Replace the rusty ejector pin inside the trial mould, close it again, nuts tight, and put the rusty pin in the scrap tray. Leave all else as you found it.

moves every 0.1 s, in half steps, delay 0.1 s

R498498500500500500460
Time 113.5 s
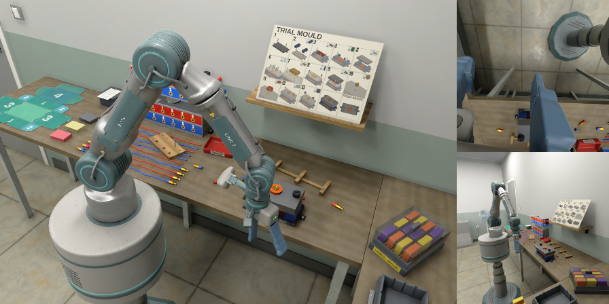C537 R524719431500600500425500566090e464582446

R505498510500512500460
R514498523500532500460
R527500540500552498474
R538502556502570498500
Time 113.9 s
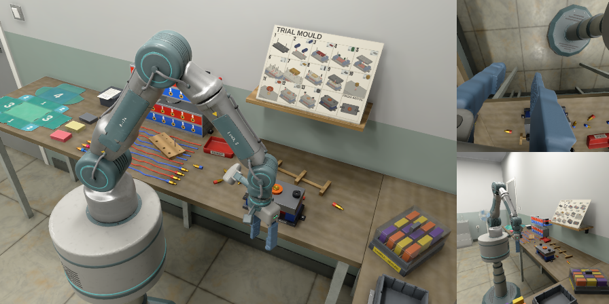C537 R527719434499600500436500577046e466582447

R544502563502580498500
R546502565502584498500
R544502565502584496500
R544500565502584496500
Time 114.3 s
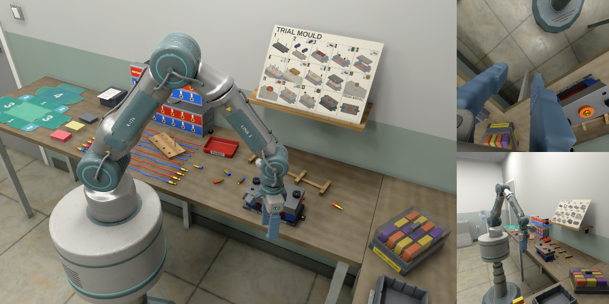C537 R537721448500600500491500600045e471585453

R544500565502584496500
R546500565502584496500
R546502565502584496500
R546502563502584496500
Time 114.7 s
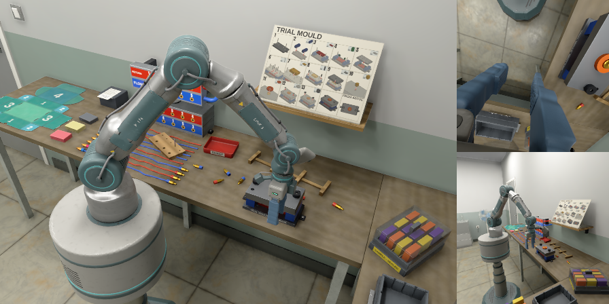C537 R548721462502600499552500586045e477589460

R544502563504584496500
R544502563504584494500
R544502563502584494500
R542504563502584494500
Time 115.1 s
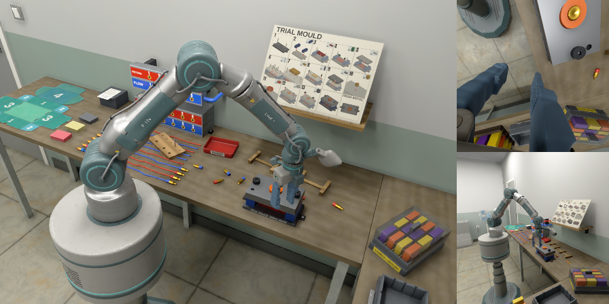C537 R557722474504600499589497546045e483595467

R542506563502586494500
R542508561502586494500
R540512555502586494500
R535516550502586494500
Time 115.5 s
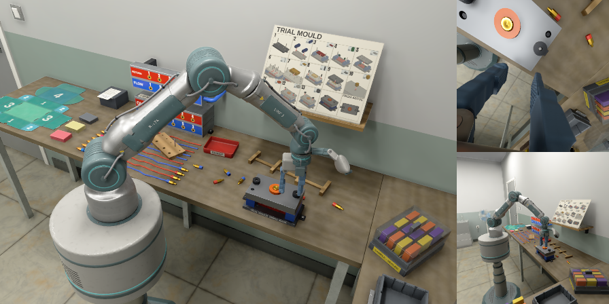C537 R568725489505600496597494475045e489602475

R527518540502576494500
R516518529502562496500
R509520515502540498500
R502522506500516498500
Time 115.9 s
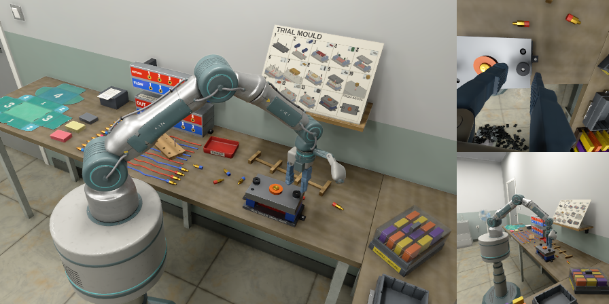C537 R574729496506600494574492433045e493610480

R498518500
R496506498500500500500
hold
hold
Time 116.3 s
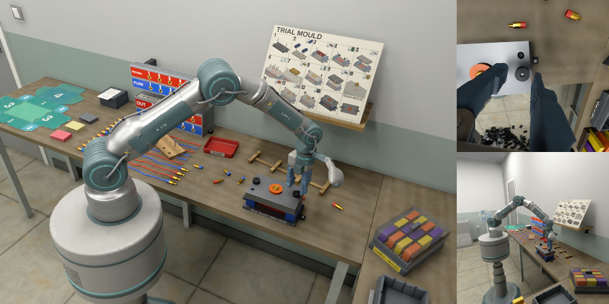C537 R575733497506600493568491428045e495612481

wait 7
R496494500
R494494500
hold
hold
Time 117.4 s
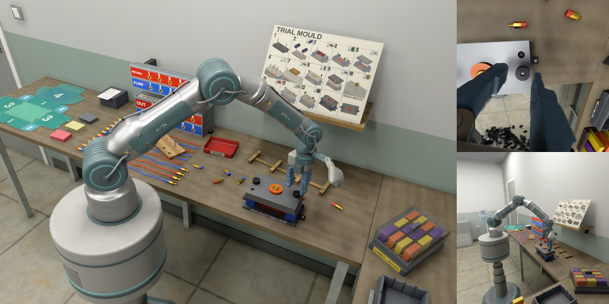C537 R574732497505600494569492428045e495612481

hold
R496512498500500498494
R492528499
R492532501
R494524502
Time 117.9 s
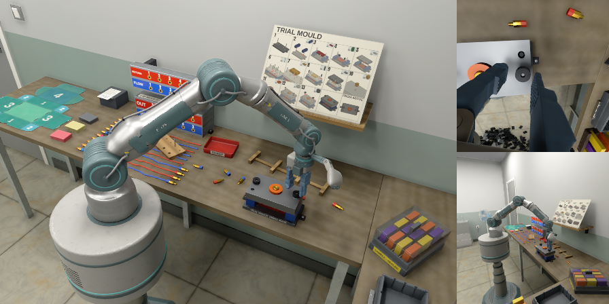C537 R574736496506600493568491428045e496613481

R494514502
R494504502
hold
R496496500
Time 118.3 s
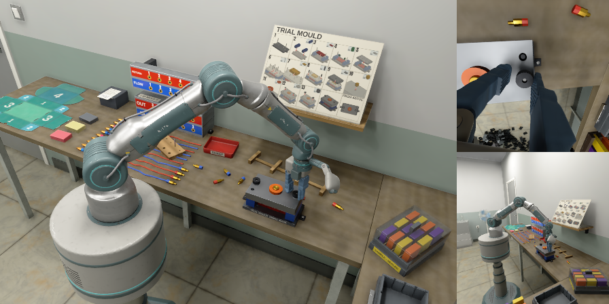C537 R573740497506600493568491428039e497615482

R496496500500500500480
hold
hold
hold
hold
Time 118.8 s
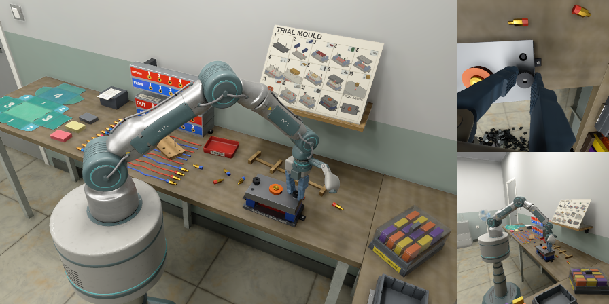C537 R573740497506600493568491428028e497615482

R496496500
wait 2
R500496506500450500490
R503496512500400500500
R501496514500382500500
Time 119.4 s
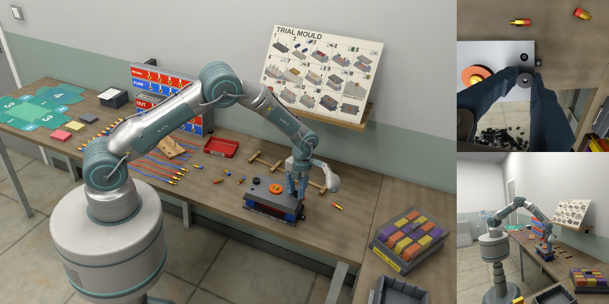C537 R573740498507600494578491438027e496615482

R499496516502380500500
R495496516502380500500
R493496515500380500500
R489496513500382500500
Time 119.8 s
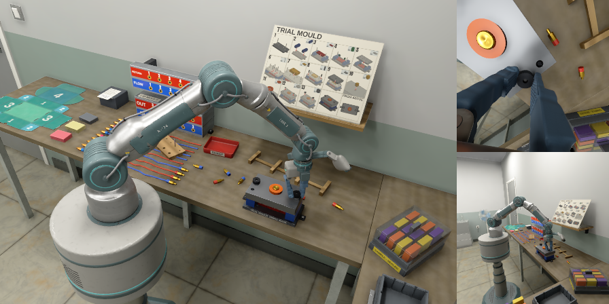C537 R574740500508600501599492510027e496614481

R487496511502382500500
R485496509502382500500
R482496507502382500500
R482496503502380500500
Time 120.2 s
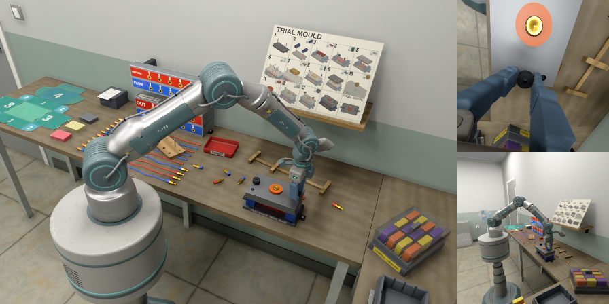C537 R572740503505600507555492583027e497615481

R482496501502380500500
R482496497500382502500
R484496495500382502500
R485496491500382502500
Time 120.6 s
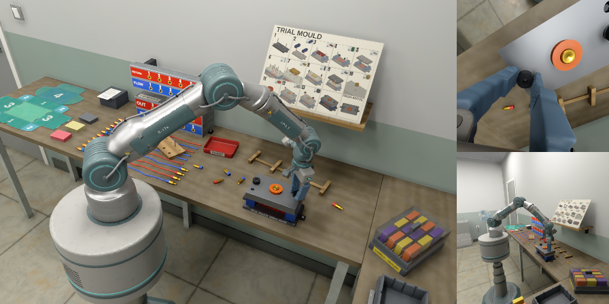C537 R569740503498600508469492595027e498616480

R487496489500382502500
R489496487500382500500
R493496486500380500500
R497496486498380500500
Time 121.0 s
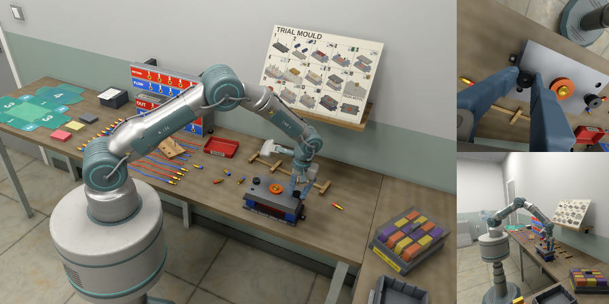C537 R567739501492600502404492526027e498616481

R499496486498382500500
R503496488498382500500
R505496490498380500500
R507496491498380498500
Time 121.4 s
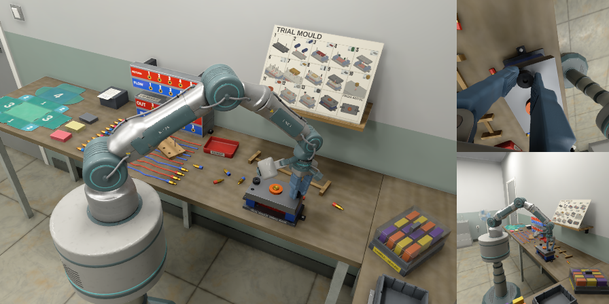C537 R567739498492600496413492451027e498617482

R508496493498386498500
R506496498498414498500
R502496498498444498514
R500496496498472498500
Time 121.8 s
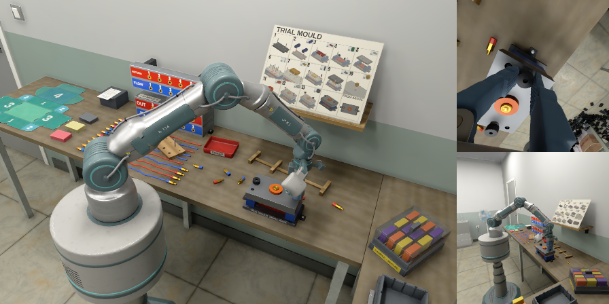C537 R570739496498600492485492401027e497616482

R496496494498500500500
R488496495498550500500
R482498497500594500500
R480498503500614498500
